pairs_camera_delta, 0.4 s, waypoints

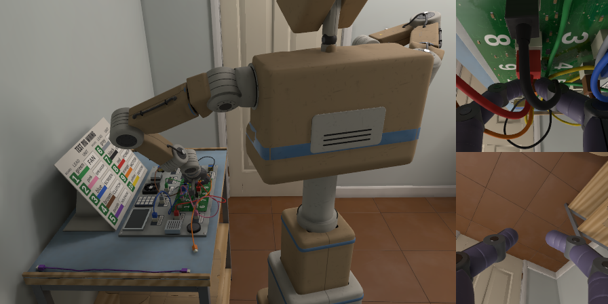R 462 -105 1374, -3 81 58, -89 24 -38, 26, tips 0 -21 146, 0 21 147. L -114 122 1401, 8 38 92, -100 3 8, 5, tips 0 10 144, 0 -11 145. Base. Camera 772, -5 -89 -45

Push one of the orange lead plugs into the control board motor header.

R: position x=+0 y=+0 z=+0 grip=+1 thumb thumb_x=+0 thumb_y=-1 thumb_z=+0 index index_x=+0 index_y=+1 index_z=+0 | L: position x=+0 y=+1 z=+0 rotation rx=-0.1 ry=+0.0 rz=+0.0 grip=-5 thumb thumb_x=+0 thumb_y=-29 thumb_z=-18 index index_x=+0 index_y=+41 index_z=-29 | base forward=+0 left=+0 turn_left=+0.0
